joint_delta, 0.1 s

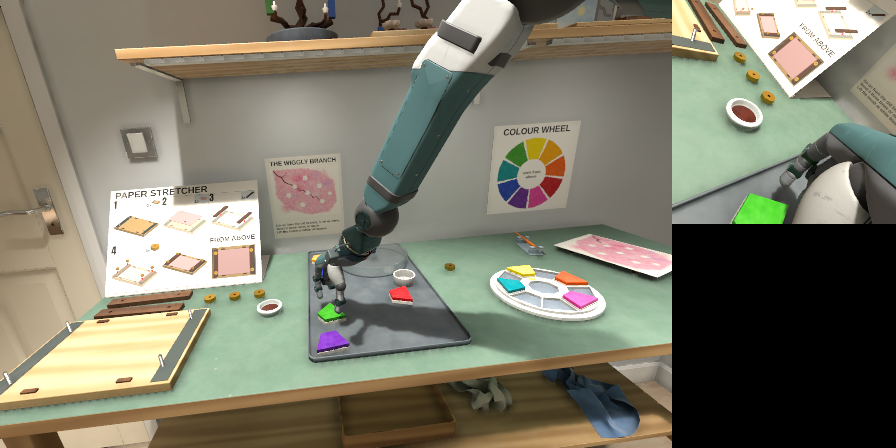R joints -9 64 85 -6 12, 703 129 51, 0 13 -99, 100 -1 0, 36, tips 16 12 125, 15 83 126, 6 44 74. Torso joints 744. Base. Camera 212 423 406, 79 -53 -31, -57 -82 -6

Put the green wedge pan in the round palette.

R500504498497500501t500500500m500500500 B500500500
